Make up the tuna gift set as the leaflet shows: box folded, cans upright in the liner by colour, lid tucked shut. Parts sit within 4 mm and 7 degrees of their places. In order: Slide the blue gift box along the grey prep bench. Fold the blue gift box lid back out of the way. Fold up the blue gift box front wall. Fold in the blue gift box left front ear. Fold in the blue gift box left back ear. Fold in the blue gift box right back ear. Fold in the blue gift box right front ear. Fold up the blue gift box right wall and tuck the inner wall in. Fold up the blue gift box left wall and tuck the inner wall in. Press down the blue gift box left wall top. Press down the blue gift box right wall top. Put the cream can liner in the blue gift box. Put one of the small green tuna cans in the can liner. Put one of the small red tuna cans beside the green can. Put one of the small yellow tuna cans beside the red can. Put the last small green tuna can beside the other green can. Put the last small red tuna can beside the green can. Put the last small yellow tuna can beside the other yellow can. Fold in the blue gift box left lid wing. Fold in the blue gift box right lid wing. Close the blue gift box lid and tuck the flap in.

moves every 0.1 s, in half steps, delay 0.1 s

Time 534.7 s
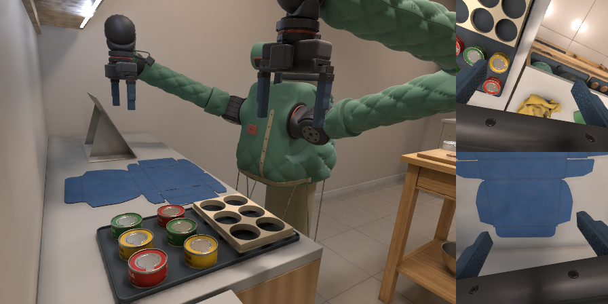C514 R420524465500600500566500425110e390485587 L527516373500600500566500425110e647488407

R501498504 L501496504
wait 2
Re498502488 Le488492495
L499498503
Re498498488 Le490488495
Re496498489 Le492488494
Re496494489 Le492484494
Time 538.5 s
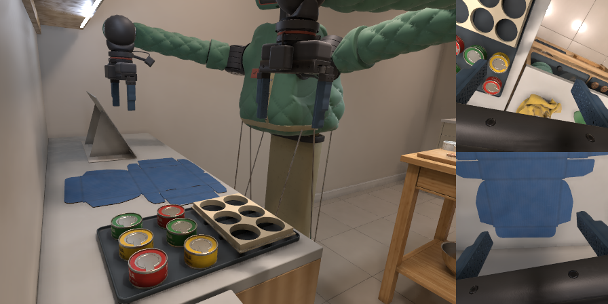C514 R420524465500600501566500425110e382451585 L527516373500600500566500425110e650445402

R501496504e499486484 L501496504e480460490
Re501486483 Le480462490
Re501490485 Le478468490
Re501494485 Le479472492
Re501496485 Le480474492
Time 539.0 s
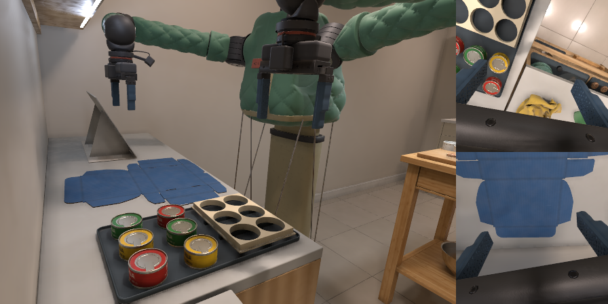C514 R420524466500600501566500425110e381446584 L527516373500600500566500425110e649437401

Re501496485 Le480476492
Re501496485 L501494504e480478492
Re501500485 Le480482492
R501494502
Re502502487 Le480486492
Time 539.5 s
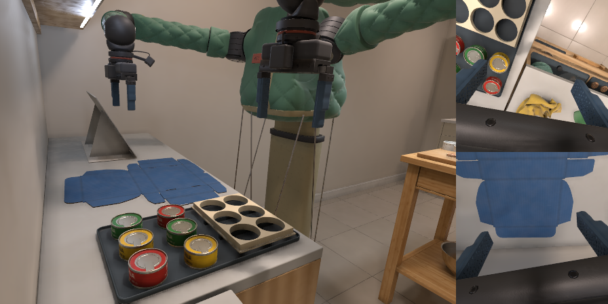C514 R420524465500600500566500425110e381444584 L527516373500600500566500425110e649434401

hold
hold
hold
hold
hold
B499502499
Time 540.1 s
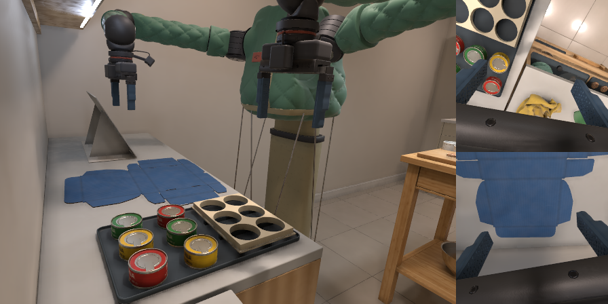C514 R420524465500600500566500425110e381443584 L527516373500600500566500425110e649433401

B497507496
B495513493
B493518490
L504496501 B490523487
B488528484
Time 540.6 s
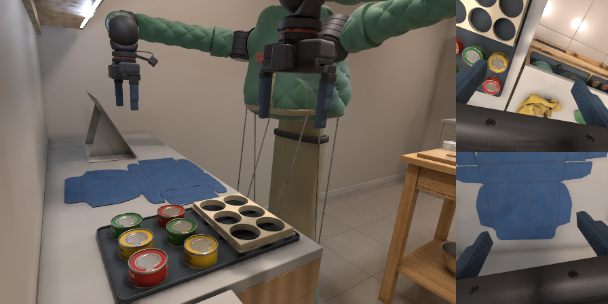C514 R424524466500600500564500423110e389443585 L529516371500600500564500423110e651433395

B487533481
B486537479
B484542476
B482546474
B481548473
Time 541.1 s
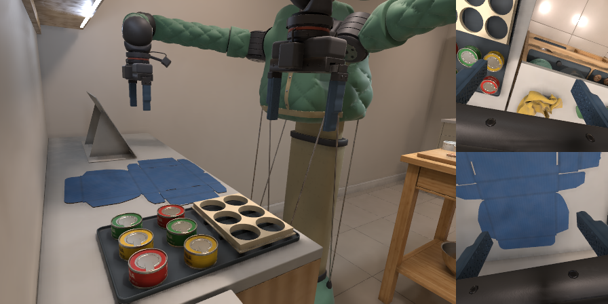C514 R436524468500600500557500418110e409443589 L531516363500600500557500418110e655433378

B480550472
B479552471
B479554470
B480553470
B480553470
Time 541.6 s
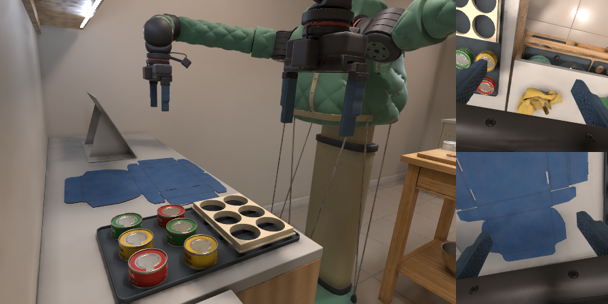C514 R450523468500600500548500412110e438443592 L534516355500600500548500412110e658433355

B480552471
B479552471
B480550471
B482546474
B482545475
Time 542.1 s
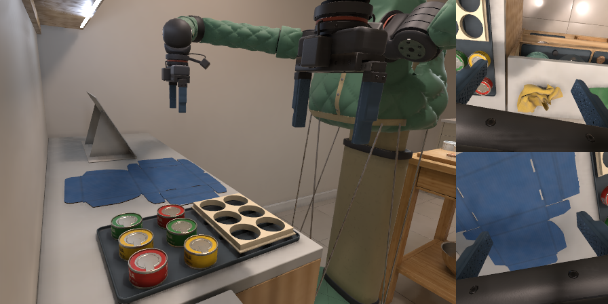C514 R465523467500600500538500407110e465443592 L536515345500600500538500407110e659433333

B484541477
B486536479
B487533481
B489528484
B491522487
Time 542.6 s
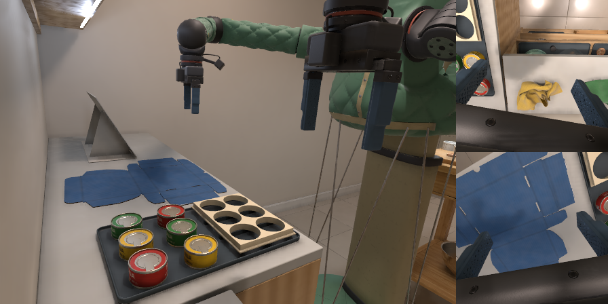C514 R474524466500600500532500405110e484443590 L536516339500600500532500405110e658433317

B493517491
B495512494
hold
hold
hold
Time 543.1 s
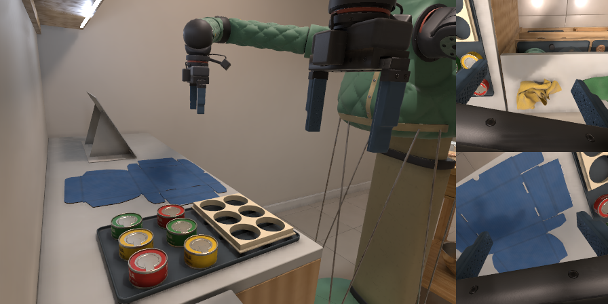C514 R477523465500600500530500405110e490443590 L537516337500600500530500405110e658433313

hold
hold
hold
hold
L501496504
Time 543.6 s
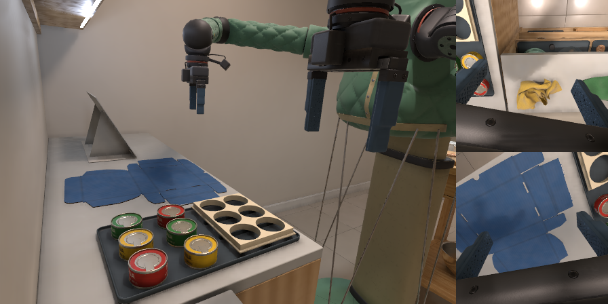C514 R477523465500600500530500405110e490443589 L537516337500600500530500405110e659433313

L494496506498500501500
L487496506
L483496506498500501500
R501498504 L477496506497498503500e461494502
L471498507495498504500e454496502
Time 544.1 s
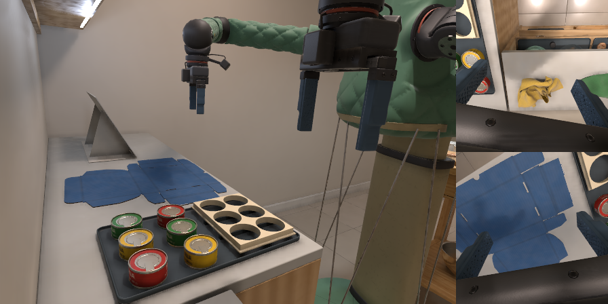C514 R476524465500600500530500404110e490443589 L532516338499600498530499405110e654432313

L467500509495500504500e451492503
L460498513497500505500e441494505
L453500517497498505500e439494505
L446502522496498508500e433496507
L441506526496500508500e429500508
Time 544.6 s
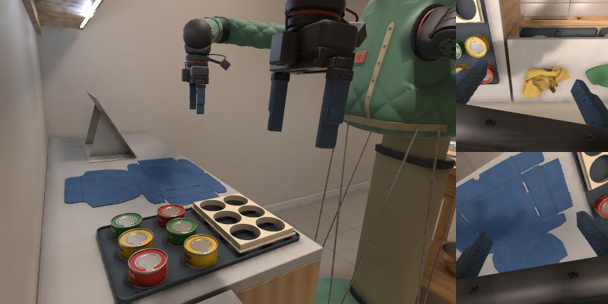C514 R476524465500600500530500405110e490443589 L520517341495600495532497405110e643431314

L437508531496500508500e421510509
L434510536497498509500e420512512
L428514543499500509500e414518513
L427516547501500510500e413524516
L426520556501500510500e411526518
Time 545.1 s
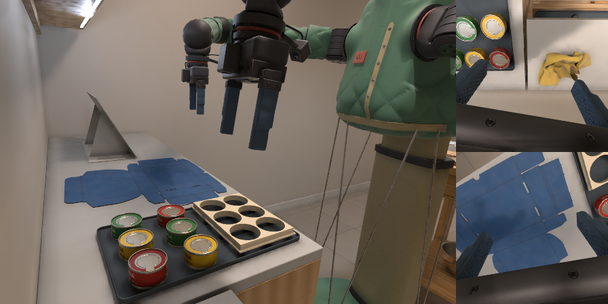C514 R476524465500600500530500405110e490443589 L501521350488599494532498405110e626434316

L424524563502500512500e408532522
L426526568504500511500e413540522
L424530575506500511500e411548525
L427532579508500510500e411550529
L430532582510500511500e419556529
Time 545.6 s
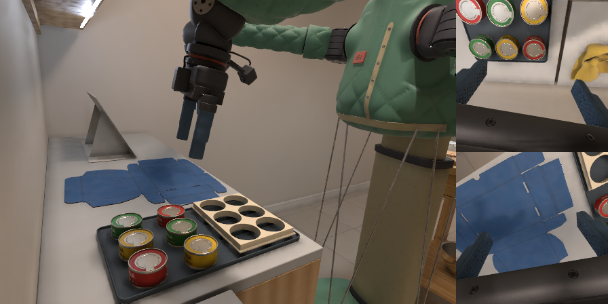C514 R476524465500600500530500405110e490443589 L480529368479598498532505405110e606443321

L434536587510498511500e416564534
Re497510490 L438536588510498511500e423564536
L444538588511498509500e426566537
Re497508490 L446536587513498508500e432568537
L451536590515498508500e435572540
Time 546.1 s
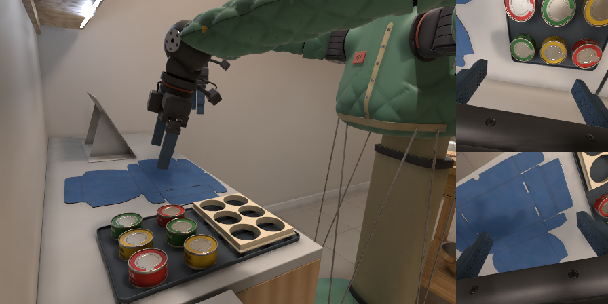C514 R476524465500600500530500405110e490443589 L463540391472596507533517407110e589458329

L456534586513498508500e442570540
L463532579513496508500e448570540
L468530576515496506500e455566538
L471528573515496506500e456564540
L476526567512496505500e462562538
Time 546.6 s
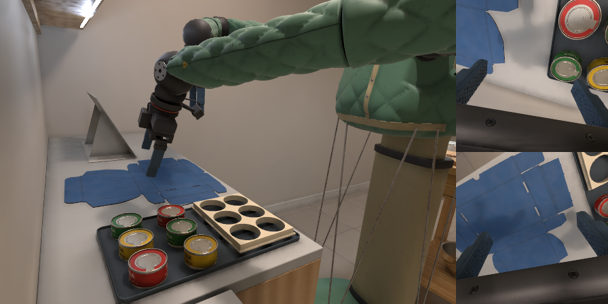C514 R476524465500600500530500405110e490443589 L452551414466592520535532412110e578474337

L481522557510496505500e466556536
L484520554509498503500e469552535
L487516544509498503500e473544532
L491512537509498501500e478540528
L492508528507498502500
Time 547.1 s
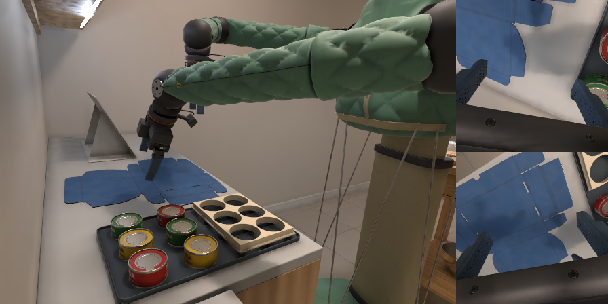C514 R476524466500600500530500405110e489443589 L448556425464589526536539416110e574485343

L495506518
L498502513503498501500
hold
hold
hold
hold
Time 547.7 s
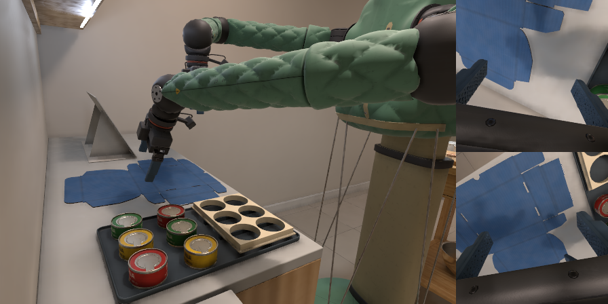C514 R476524466500600500530500405110e490443589 L447557428463589528537542417110e573487344

L503496501
L505494503
hold
L503494501
hold
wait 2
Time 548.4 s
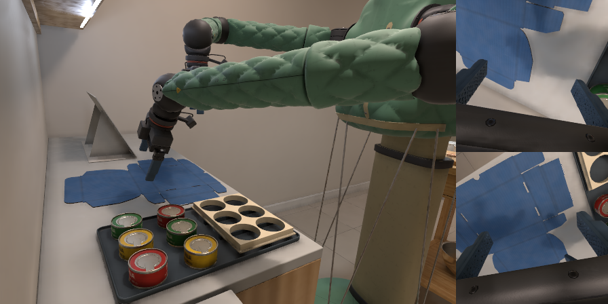C514 R476524466500600500530500405110e490443589 L448556428463589528537542417110e573487344

hold
R508498498497504497500
R516500491494508494500
R523500486491510490500e497516490
R530500482487514487500e498516492
R538500475484520482500e497526499
R546498468480526477500e497530499
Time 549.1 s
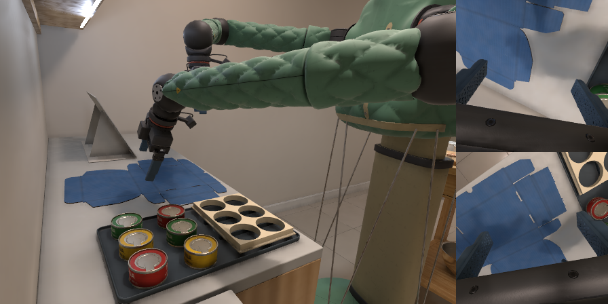C514 R483524461510599490518489402110e490445590 L448556428463589528537542417110e573487344

R549494463478530471500e497532499
R554488459479536467500e498536501
R557482454477540461500e499540503
R559474449475544456500e499546509
R556462446475550449500e501548510 Le486504515
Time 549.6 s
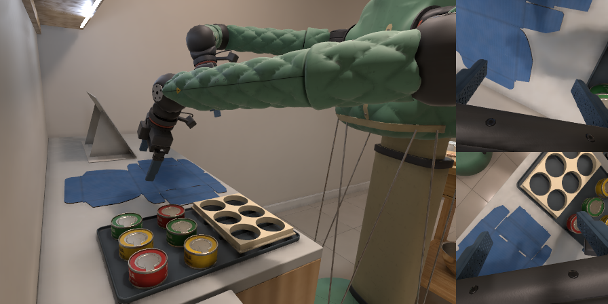C514 R495522450530589467482471406110e490452593 L448557428463589528537542417110e573487344

R554454447477554442500e502548512
R546448447479556435500e503556516
R533432447481560428500e504554513 Le487506513
R522426451485562421500e506556517
R509420455485562416500e507558516
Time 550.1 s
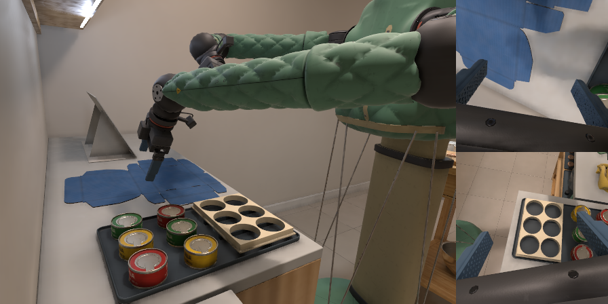C514 R507506434547553429421490440110e491461599 L447556428463589528537542417110e573487344

R492426463487564409500e509568516
R472424471489562403500e511564522
R454434481491562396500e513568521
R438442491494562391500
R429458502494558391500
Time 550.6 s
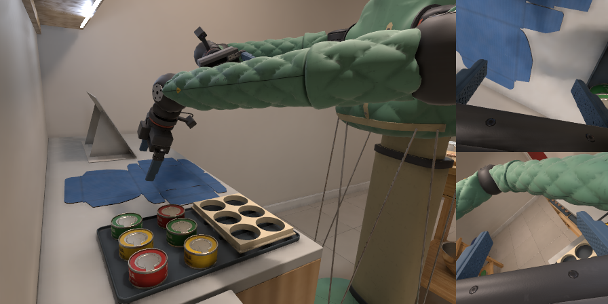C514 R498489427525512404425565488110e494472606 L448556428463589528537542417110e573487344

R419474510493558389500
R416492515493554389500
R426508512495548394500
R434522509496544398500
R441534507497544400500
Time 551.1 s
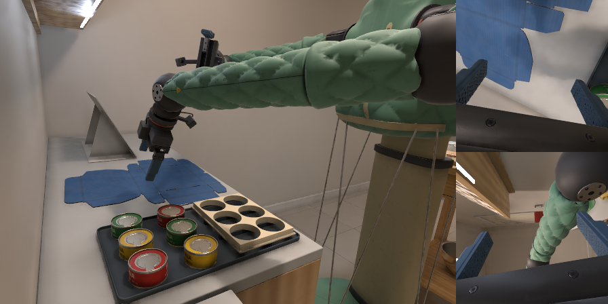C514 R479487430486503401505600502110e498484610 L448556428463589528537542417110e573487344

R453548509498542404500e505550482
R463560516501540405500e505546484
R467576528504542404500e506540487
R467592547511546410500
R464606569516550421500
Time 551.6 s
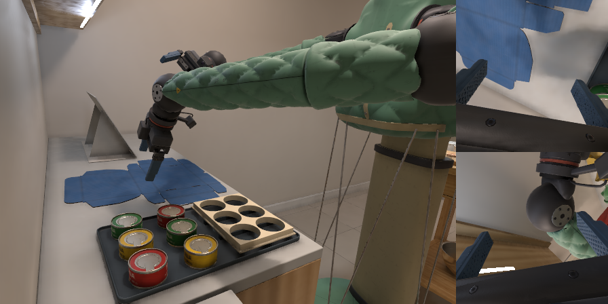C514 R466504435462529412579559485110e500495609 L448556428463589528537542417110e573487344

R461612588521550430500
R469610598524550439500
R477602604525548448500
R489594607526546451500
R499582601526540456500e514516517
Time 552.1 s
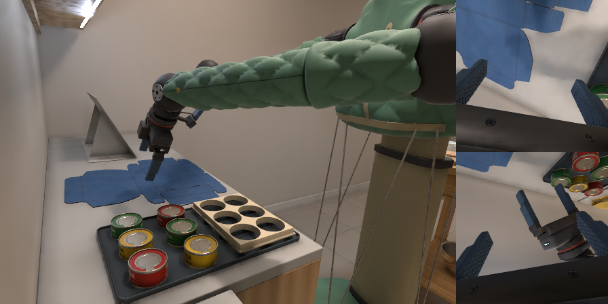C514 R458533459457568441587514452110e505499617 L448556428463589528537542417110e573487344

R509574598524538458500e513516515
R515564592524536463500e510512511
R518554587523534467500e509512508
R520548580522530470500e508512506
R522538568521526474500e506510504
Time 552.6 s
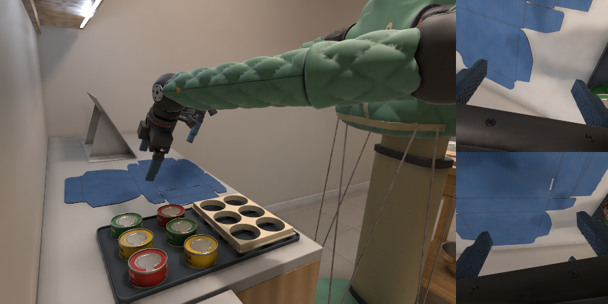C514 R461553486472592473566498425110e509502623 L448556428463589528537542417110e573487344

R522528562520522477500e504510501
R521522552515518482500
R519516544514516485500
R516512537513512487500
R512506525510510491500
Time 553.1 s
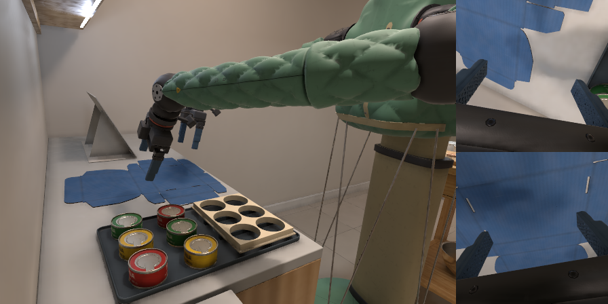C514 R466559499485598489552499415110e511502626 L448556428463589528537541417110e573487344

R509504516504506494500
hold
R504498501
hold
hold
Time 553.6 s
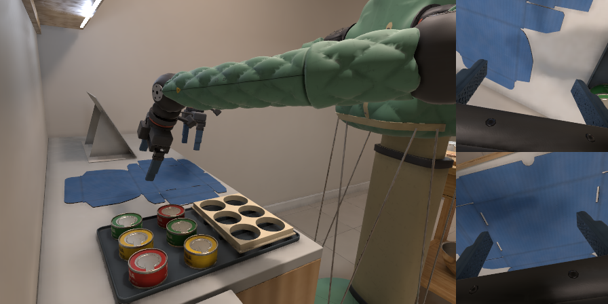C514 R467561502488599493549500413110e512502627 L447556428463589528537542417110e573487344

R502496499
hold
hold
R504494499
hold
R504494499
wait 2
R479524482498500507470 L503496501500500500460
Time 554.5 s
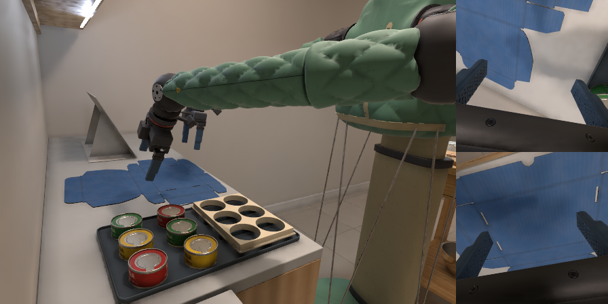C514 R467560502488599493549500413110e512502627 L447556428463589528537542417110e573487344

R455550464494500515500 L503496501500500500460
R445560459492500515500 L502498499500500500460
R443558462490500516500 L501498497500500500460
R448558464491500518500 L504498499500500500460
R456556468492500515500 L504496501500500500460
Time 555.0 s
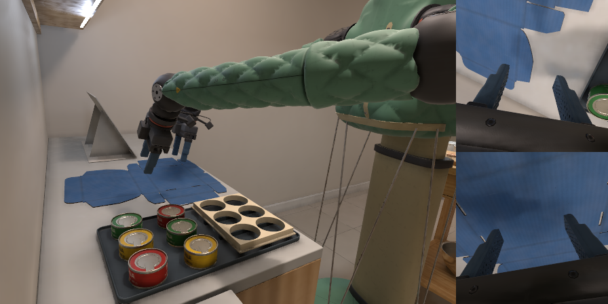C514 R453575493475596486550500413080e511511619 L447557428463589528537541417029e573487344

R472550478495500510500 L504496501500500500471
R485542486496500508500
R494536496e499518479
R500532500e498514482
R500518500
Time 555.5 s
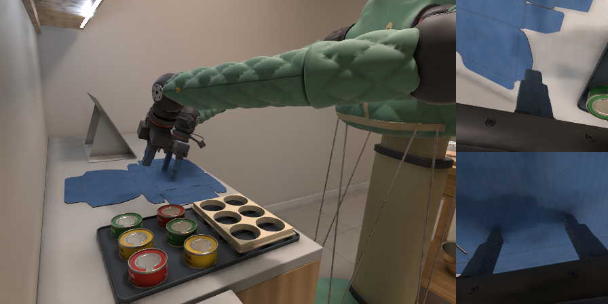C514 R449586489470594483550500413080e511516615 L448556428463589528537541417000e573487344

R505516503
R523514513
R544514526502498499500 L496500501503500501500
R554516535 L484504507513500502500
R560516537503496497500 L471512514527500504500
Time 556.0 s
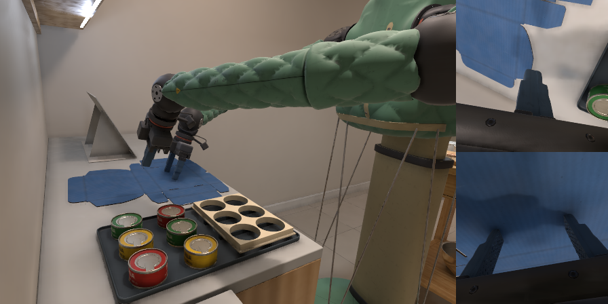C514 R455586493469593482550500414080e514516621 L446557428463587531537545419000e573489345

R560516537 L463518516533500504500
R560516535503496497500e516500529 L460518513533500506500
R558516536e516496529 L458516514533500506500
R558516536503496497500 L458516514533500506500
R558516536503496497500 L458514514535500505500
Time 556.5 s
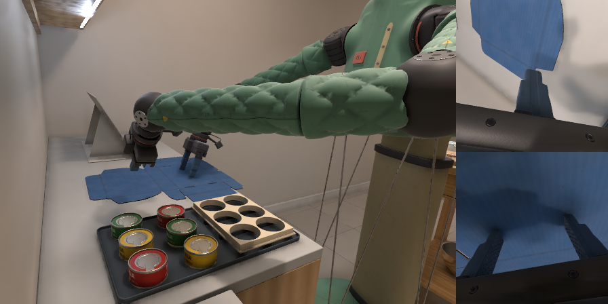C514 R467586500469593481552500415080e520514631 L436562432460574554535567434000e572504351

R557516534503496497500 L464514512531500505500
R539516523 L479508507520500504500
R521516512
L501498497
hold
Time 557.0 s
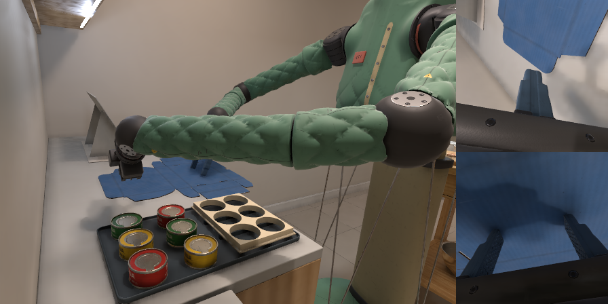C514 R475586505470593481554500416080e523514636 L429565434458562567533579448000e572513357

R510516505
R518516511503498497500
R525516517
R522516516503498497500
hold
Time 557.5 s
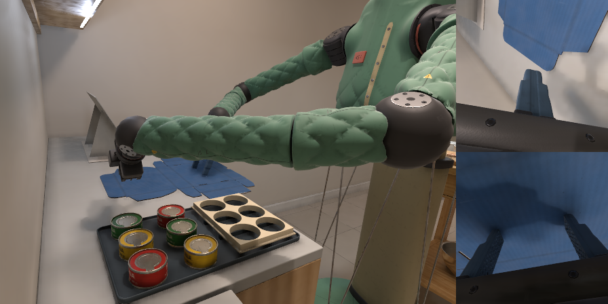C514 R477586507470593480554500416080e525513638 L429565434458562567533579447000e572513357

hold
hold
R521490512502500499500
R537468522499500504500
R558464536494502513500e530482547
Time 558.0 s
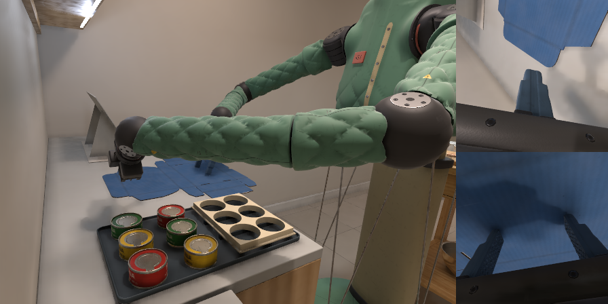C514 R482582510468592480554500416080e527512642 L429565434459562567533578447000e572513357

R576480545488502521500e550486564 L504494501
R578500546485502524500
R567512539483502526500
R538524521487500523500
R515532506489500518500 L499506498
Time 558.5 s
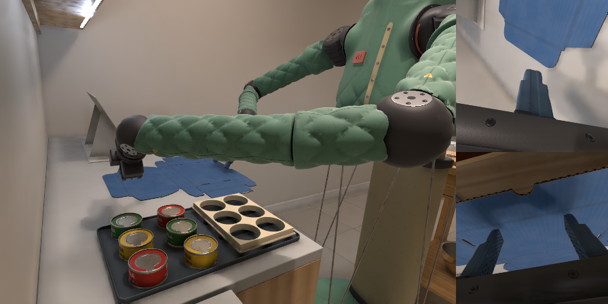C514 R497584519450581469553501415080e542511657 L430564434458562566533578447000e572513357

R501530497493500511500 L497538503e486520528
R501524497496500506500 L495570512e482536542
R502514499 L488568527e472538555
R503504501499500503500 L478550543e464530562
L474540549e457526569
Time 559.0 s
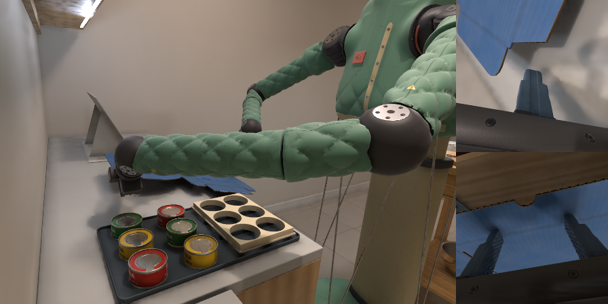C514 R497590519446577466553500415080e545514658 L426579440459562567533579448000e568519365

R504494499 L477536545e461524567
R498470494497500505500 L485514526
R488450489494500513500 L496496508
R467454475492500515500e486502488 L503490497
R443470460490500516500e473514469
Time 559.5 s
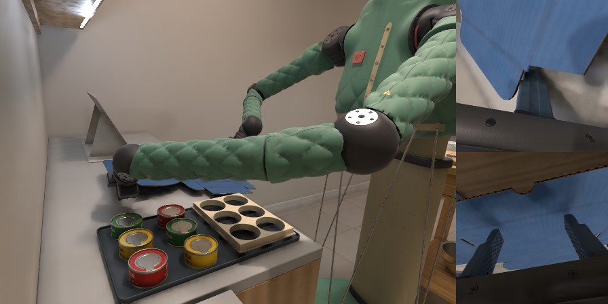C514 R494582517440571463553501415080e544513658 L422583446458562567533579447000e564521372

R427482450490500516500e469526457
R426492453490500516500e473532456
R446508465492500513500 L502496499
R470522480493500511500
R489530491494500508500
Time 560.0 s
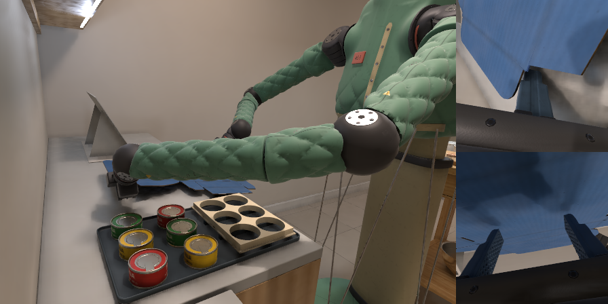C514 R477583507432561458553500415080e541520650 L422583446458562567533578447000e564521372

R499530496496500508500 L506488500
R502522499 L515456506
R504520501 L523420512
L528404516e501458466
L532406521e501454466
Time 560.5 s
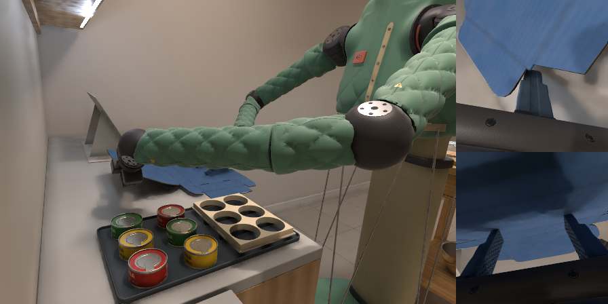C514 R477585506430556456553500415080e542523650 L426570448458562566533578447000e566515365

L541408529e504458467
L551414534e508464468
L561418539e512464467
L564424540e510466472
L569436543e513474475
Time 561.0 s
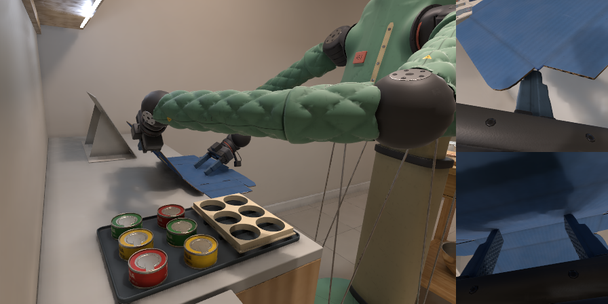C514 R477585506429555456553500415080e543524650 L440548457458562566533578447000e570503353

L577448549e513478477
L582464551e513484481
L585474554e513488483
L586488552e513496487
L587498554499500498500e512504492
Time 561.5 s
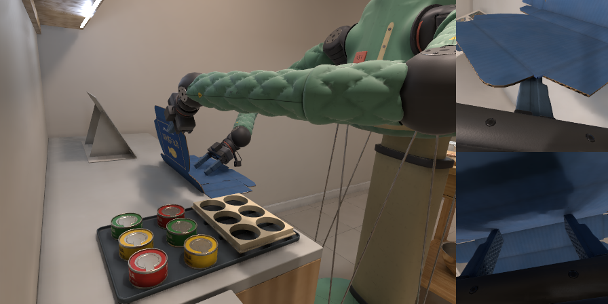C514 R477585506429555456553500415080e543524650 L463540472458562566533578447000e575498346

L581522549497500497500e506512500
L574546547496502493500
L555570539496502482500
L536584532495502472500
L516586524494502468500
